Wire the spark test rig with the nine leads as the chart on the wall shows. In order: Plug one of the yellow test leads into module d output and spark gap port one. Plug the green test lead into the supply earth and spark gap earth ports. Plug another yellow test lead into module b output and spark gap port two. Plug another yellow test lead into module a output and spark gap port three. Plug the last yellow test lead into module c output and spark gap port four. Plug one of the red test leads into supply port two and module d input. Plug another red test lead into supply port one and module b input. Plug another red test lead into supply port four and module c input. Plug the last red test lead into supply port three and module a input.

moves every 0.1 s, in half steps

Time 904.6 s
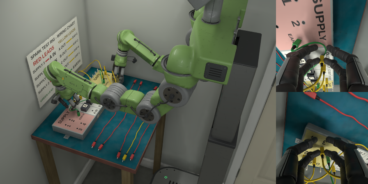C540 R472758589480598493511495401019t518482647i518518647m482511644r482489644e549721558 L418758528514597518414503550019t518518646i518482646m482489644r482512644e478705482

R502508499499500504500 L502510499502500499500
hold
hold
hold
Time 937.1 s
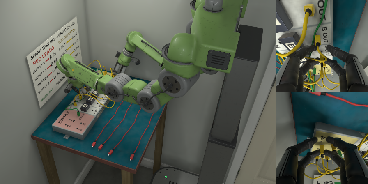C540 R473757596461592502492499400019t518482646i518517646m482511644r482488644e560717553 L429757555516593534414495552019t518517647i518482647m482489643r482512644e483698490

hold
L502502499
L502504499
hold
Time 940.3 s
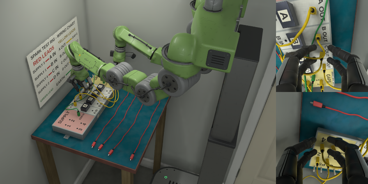C540 R474755597491600501492501400024t518479646i518520646m482521647r482479647e546708559 L429755556505600508414501551026t518521647i518479647m482479647r482522647e484690500

hold
hold
hold
hold
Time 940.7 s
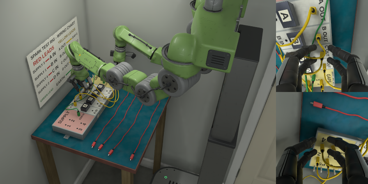C540 R474755597491600501492501400024t518479646i518520646m482521647r482479647e546708559 L429755556505600508414501552026t518521647i518479647m482479647r482521647e484690500

L501500496
L501500496
hold
hold
Lm500509500r500491500
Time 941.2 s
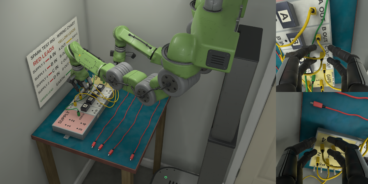C540 R474755597491600501492500400024t518479646i518520646m482521647r482479647e546708559 L429755556505600508414501552026t518521647i518479647m482479647r482521647e484690500

Lm500515495r500485495
Lm500515495r500485495
Lm500515494r500485494
Lm500514493r500486493
Lm500514493r500486493
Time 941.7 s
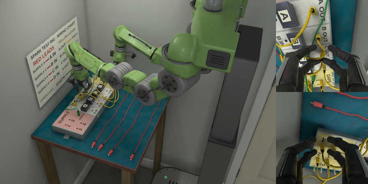C540 R474755597491600501492500400024t518479646i518520646m482521647r482479647e546708559 L429755556505600508414501552026t518521647i518479647m482491644r482509644e484690500

hold
hold
hold
Rm500487497r500512498
Rm500485494r500515494
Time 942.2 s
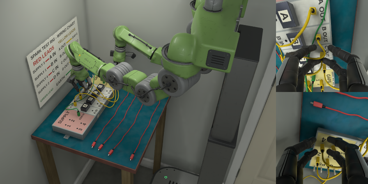C540 R474755597491600501492500400024t518479646i518520646m482516646r482484646e546708559 L429755556505600508414501552026t518521647i518479647m482491643r482509644e484690500

Rm500485494r500515494
Rm500485493r500515493
Rm500486493r500514493
Rm500486493r500514493
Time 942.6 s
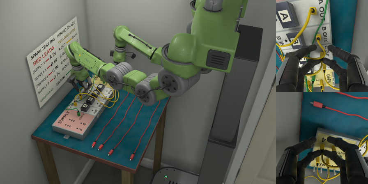C540 R474755597491600501492500400024t518479646i518520646m482509643r482491643e546708559 L429755556505600508414501552026t518521647i518479647m482491643r482509644e484690500

hold
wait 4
R501496496
hold
R501496496
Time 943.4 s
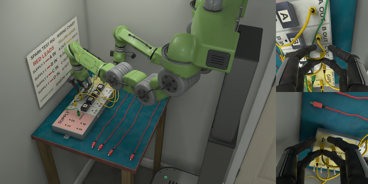C540 R474755597491600501492500400024t518479646i518520646m482509643r482491643e546708559 L429755556505600508414501552026t518521647i518479647m482491643r482509644e484690500

hold
hold
R502500499 L501504496
R502504499 L501508494
